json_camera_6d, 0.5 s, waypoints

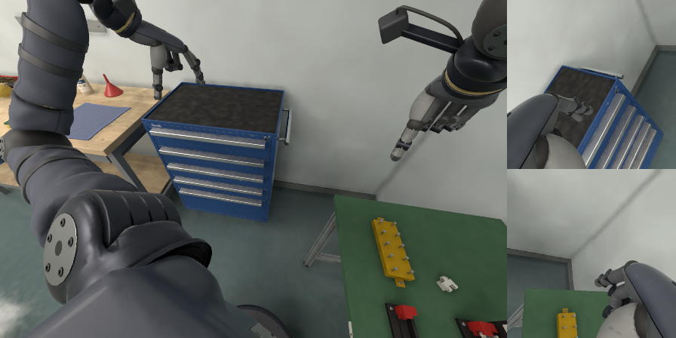R 283 -57 345, 0 68 73, 68 -54 50, 72, tips 15 -12 123, 16 105 124, 6 44 75, -10 40 66, -21 39 60. L -179 -202 455, 0 68 73, -68 54 -50, 96, tips 15 12 123, 24 -105 124, 6 -106 125, -10 -40 67, -21 -39 59. Base. Head 43 47. Camera 659, 0 -68 -73
{"right": {"position": [0.283, -0.057, 0.345], "rotation": [-0.736, -0.495, 0.462, 0.677, -0.538, 0.502], "gripper": 0.072, "thumb": [0.015, -0.012, 0.123], "index": [0.016, 0.105, 0.124], "middle": [0.006, 0.044, 0.075], "ring": [-0.010, 0.040, 0.066], "little": [-0.021, 0.039, 0.060]}, "left": {"position": [-0.179, -0.202, 0.455], "rotation": [0.736, 0.495, -0.462, -0.677, 0.539, -0.501], "gripper": 0.096, "thumb": [0.015, 0.012, 0.123], "index": [0.024, -0.105, 0.124], "middle": [0.006, -0.106, 0.125], "ring": [-0.010, -0.040, 0.067], "little": [-0.021, -0.039, 0.059]}, "base": [0.000, 0.000, 0.000], "head": [0.743, 0.821]}

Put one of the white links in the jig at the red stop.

{"right": {"position": [0.285, -0.056, 0.345], "rotation": [-0.736, -0.496, 0.462, 0.677, -0.538, 0.502], "gripper": 0.072, "thumb": [0.015, -0.012, 0.123], "index": [0.016, 0.106, 0.124], "middle": [0.006, 0.044, 0.075], "ring": [-0.010, 0.040, 0.066], "little": [-0.021, 0.039, 0.060]}, "left": {"position": [-0.177, -0.202, 0.455], "rotation": [0.737, 0.495, -0.461, -0.676, 0.539, -0.502], "gripper": 0.096, "thumb": [0.015, 0.012, 0.123], "index": [0.024, -0.105, 0.124], "middle": [0.006, -0.106, 0.125], "ring": [-0.010, -0.040, 0.066], "little": [-0.022, -0.038, 0.060]}, "base": [0.000, 0.000, -0.290], "head": [0.743, 0.821]}
